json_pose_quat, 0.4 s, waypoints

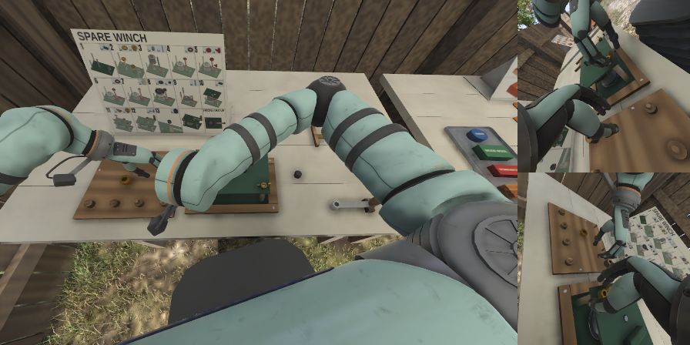R 338 83 113, 0 -1 -100, 90 43 0, 32, tips 13 17 104, 20 61 105, 5 62 105. L 425 175 85, 0 0 -100, -1 100 0, 26, tips 13 -20 105, 20 -59 106, 5 -59 106. Base. Camera 129 -17 500, 47 -17 -87, -28 -96 4
{"right": {"position": [0.338, 0.083, 0.113], "rotation": [0.001, 0.533, 0.846, -0.003], "gripper": 0.032, "thumb": [0.013, 0.017, 0.104], "index": [0.020, 0.061, 0.105], "middle": [0.005, 0.062, 0.105]}, "left": {"position": [0.425, 0.175, 0.085], "rotation": [0.002, 0.006, -1.000, 0.001], "gripper": 0.026, "thumb": [0.013, -0.020, 0.105], "index": [0.020, -0.059, 0.106], "middle": [0.005, -0.059, 0.106]}, "base": [0.000, 0.000, 0.000]}

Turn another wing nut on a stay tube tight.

{"right": {"position": [0.345, 0.046, 0.112], "rotation": [0.001, 0.534, 0.846, 0.000], "thumb": [0.012, 0.017, 0.104], "middle": [0.006, 0.061, 0.105]}, "left": {"position": [0.425, 0.173, 0.086], "rotation": [0.002, 0.005, -1.000, 0.000]}}
